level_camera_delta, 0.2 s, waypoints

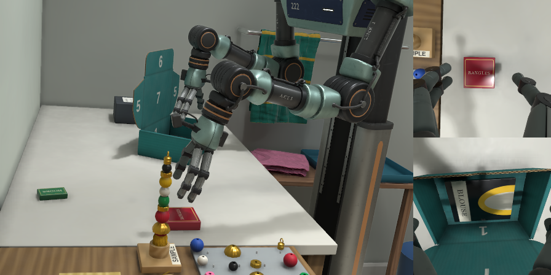R -14 356 1520, -7 100 0, -30 -2 -95, 126, tips 0 -99 128, 12 99 131, -12 98 131. L -8 380 1010, -33 94 -8, -22 0 98, 96, tips 0 57 146, 12 -56 147, -12 -56 147. Base. Camera 1270, 3 27 96, 99 -11 0

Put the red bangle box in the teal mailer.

R500500500t500500501i500501500m500501499 L497516498500497500505t500503499i500497499m500498499 B500500500
